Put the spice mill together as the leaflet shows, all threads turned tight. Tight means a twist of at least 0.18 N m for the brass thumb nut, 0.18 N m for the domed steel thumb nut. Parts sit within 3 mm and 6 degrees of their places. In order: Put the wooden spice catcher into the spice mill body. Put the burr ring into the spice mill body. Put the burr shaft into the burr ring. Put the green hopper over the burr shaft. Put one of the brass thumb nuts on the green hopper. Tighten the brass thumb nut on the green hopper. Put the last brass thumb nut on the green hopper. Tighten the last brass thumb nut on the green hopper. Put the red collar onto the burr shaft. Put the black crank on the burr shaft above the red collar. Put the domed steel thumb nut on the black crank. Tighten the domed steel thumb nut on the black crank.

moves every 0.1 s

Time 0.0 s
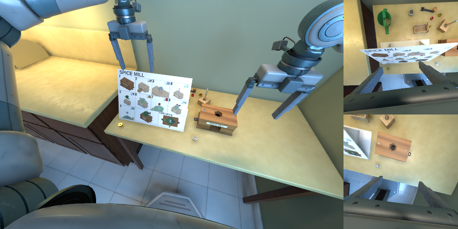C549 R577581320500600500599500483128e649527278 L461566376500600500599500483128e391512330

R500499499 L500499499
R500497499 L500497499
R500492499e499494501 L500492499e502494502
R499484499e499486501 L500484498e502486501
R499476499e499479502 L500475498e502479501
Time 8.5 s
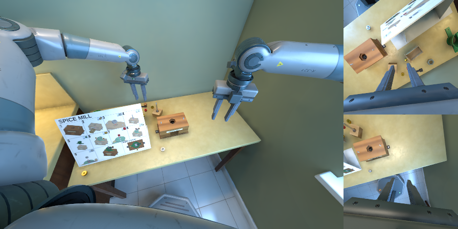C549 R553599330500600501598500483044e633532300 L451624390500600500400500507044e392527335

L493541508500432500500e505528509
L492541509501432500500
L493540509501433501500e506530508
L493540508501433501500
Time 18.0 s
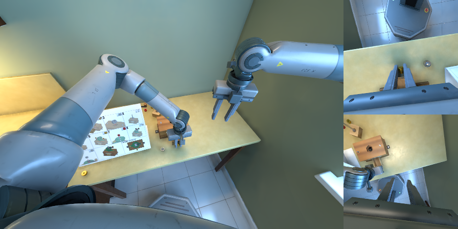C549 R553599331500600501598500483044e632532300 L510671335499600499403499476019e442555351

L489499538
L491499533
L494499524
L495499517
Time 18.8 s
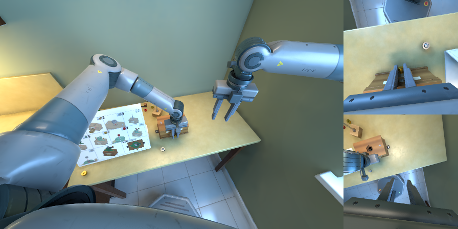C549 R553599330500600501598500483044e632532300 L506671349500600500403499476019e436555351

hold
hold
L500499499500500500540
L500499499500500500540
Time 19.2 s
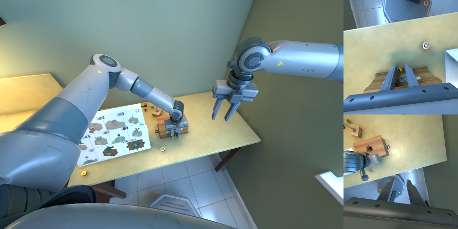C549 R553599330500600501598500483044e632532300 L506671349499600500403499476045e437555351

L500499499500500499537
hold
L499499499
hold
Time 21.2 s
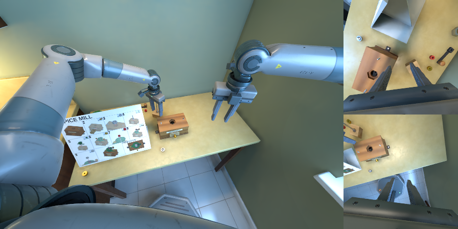C549 R553601330500600501598500483044e633533300 L473650388500600499430501571066e409545346

L453512552501541500500
L451514549501542500500
L448514542501545500500
L442515533501549500500
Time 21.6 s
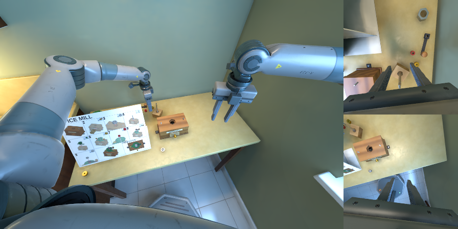C549 R553601330500600501598500483044e633533300 L456655404500600499473501596066e405553345

L437515523501552500500
L435514516501553500500
L434514512501553500500
L435514510501553500500
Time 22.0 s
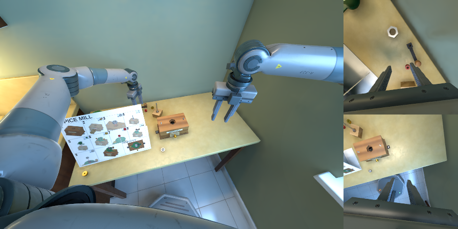C549 R553600330500600501598500483044e633533300 L434660410500600500534500594066e398559341

L435514510501553500500
L436514510500552501500
L439513509500550501500
L446512508500544501500
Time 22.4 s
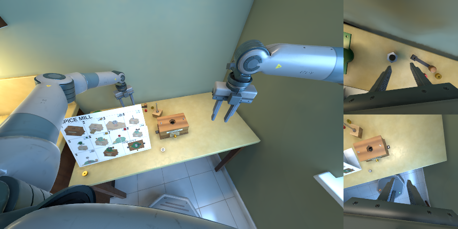C549 R553601330500600501598500483044e633533300 L413665414500600499581500559066e392565338

L457509506501536500500
L473505504501523500500
hold
hold
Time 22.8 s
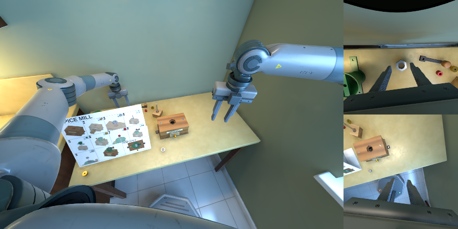C549 R553601330500600500598500483044e633533300 L403668416501600500593500536066e392569337

hold
hold
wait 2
L501498498
L502497498
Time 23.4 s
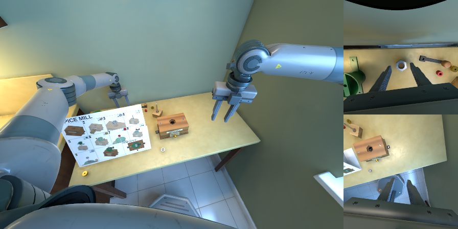C549 R553601330500600500598500483044e633533300 L404668416500600500593500536066e391569337

hold
hold
hold
L501500498
L502506498
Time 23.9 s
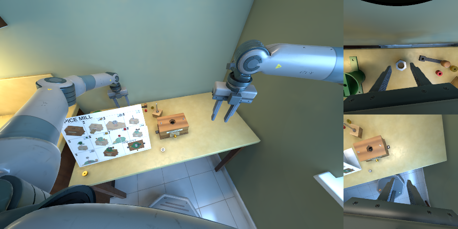C549 R553601330500600500598500483044e633533300 L404668416500600500593500536066e391568337

L502513497
L502517497
L502517497
L501511498
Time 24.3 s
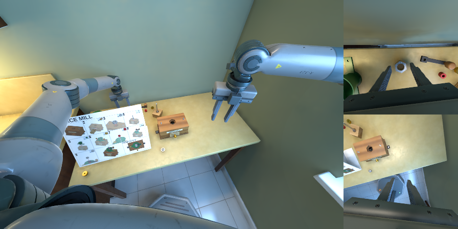C549 R553601330500600500598500483044e633533300 L404673415500600500593500536066e393572337

L501505499
hold
hold
hold
L500499498500500500460
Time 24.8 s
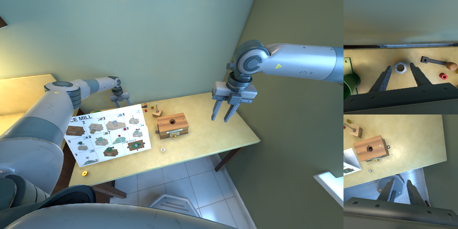C549 R553601330500600501598500483044e633533300 L404675415500600500593500536066e394573337

L500499498500500500460
L500498498500500500460
L501498498500500500461
L501496498
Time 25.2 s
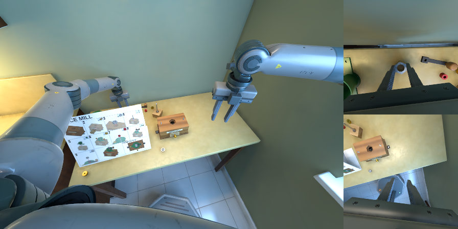C549 R553601330500600500598500483044e633533300 L404675415500600500593500536040e394573337

L505484496
L512471493
L527461486501501500500
L542460479500502500500
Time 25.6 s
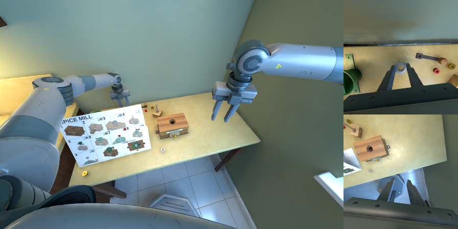C549 R553601330500600500598500483044e633533300 L409666413500600500594500535040e390568336

L552461474500502500500
L555462473499502500500
L556463473499502500500e502477503
L557465472499502500500e507478506
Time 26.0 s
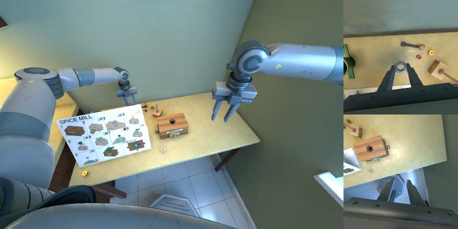C549 R553601330500600500598500483044e633533300 L427654404500600500594500533040e386558335

L559471471500502500500e511480508
L561477470500502500500
L563484469499502500500
L563490469499502499500
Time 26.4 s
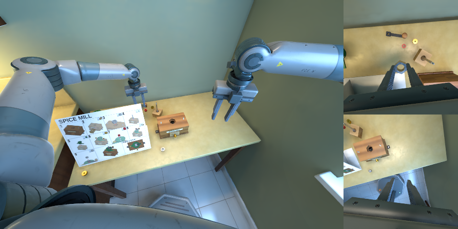C549 R553599330500600500598500483044e633532300 L448645395499600500595501531040e389551337

L564495469499503499500
L564497470
L564497469500503500500e537499517
L564497469500502500500e541497517
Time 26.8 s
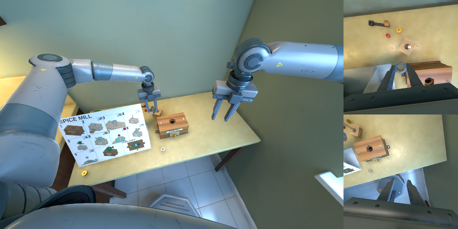C549 R553600330500600500598500483044e633533300 L469645385499600500596501528040e399551342

L563497469500502500500
L563498469500502499500
L563497469500503499500
L560498470
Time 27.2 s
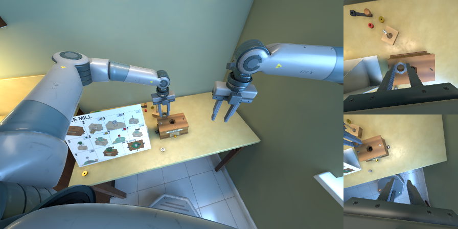C549 R553600330500600500598500483044e633533300 L491645375500600500597500525040e413550347

L547506476500502500500
L531514484
L515514492
hold
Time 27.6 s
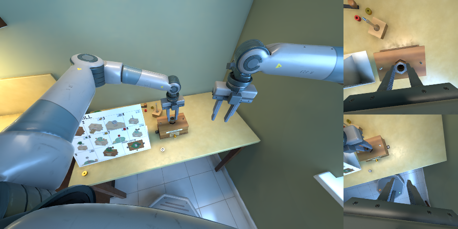C549 R553600330500600501598500483044e632533300 L501649370499600500597501524040e423553350

L501501498
hold
hold
hold
hold
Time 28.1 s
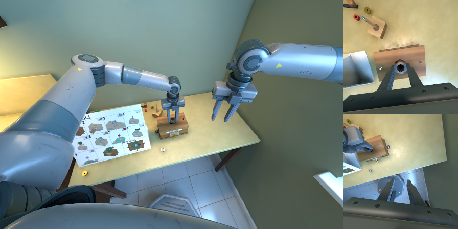C549 R553600330500600501598500483044e633533300 L502649369500600500597500524040e424554350

hold
L498499500
hold
hold
L499499499
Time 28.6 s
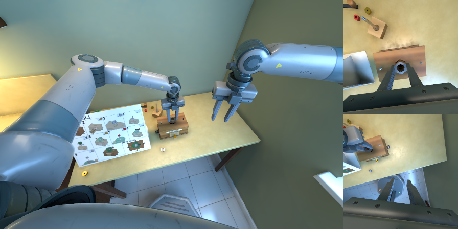C549 R553600330500600500598500483044e633533300 L501650370500600500597500524040e424554350

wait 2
L499500499
L499501499
L499504499
L499506499
L499507499
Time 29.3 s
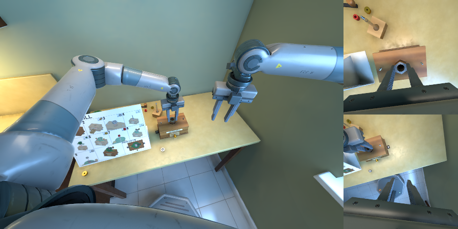C549 R553600330500600501598500483044e633533300 L501651370500600500597500524040e424555350

L499506499
hold
L500501499
hold
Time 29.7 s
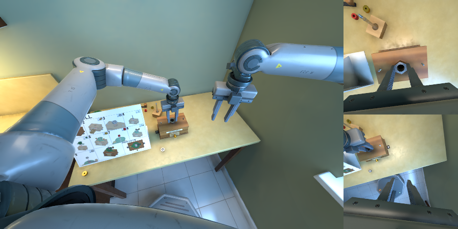C549 R553600330500600501598500483044e633533300 L501653370500600500597500524040e424556349

hold
L499502499
L499505499
L499505499
hold
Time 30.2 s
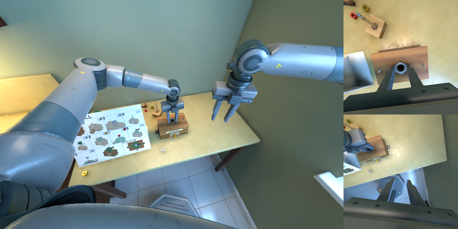C549 R553600330500600501598500483044e633533300 L501654370500600500597500524040e424557350

hold
L500501498500500500512
hold
hold
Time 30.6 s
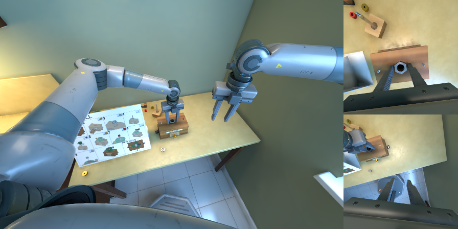C549 R553600330500600501598500483044e633533300 L501655370500600500597500524052e424557350

L499499499
L499497500
L496486503500502500500e498490500
L492474508500504500500
L479470523500511500500
